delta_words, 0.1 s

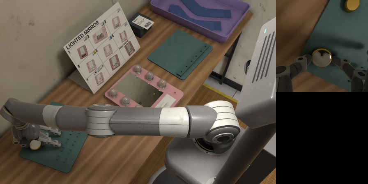R -480 1233 596, -1 100 -1, 99 1 16, 50, tips 0 -38 176, 30 114 166, 0 35 178, -30 114 166. Base. Camera 1270, 0 81 58, 100 0 0

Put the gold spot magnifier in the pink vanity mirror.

R right 2 up 14 away 1 close 15t500506499i500492505m500492499r500492505 B500500500
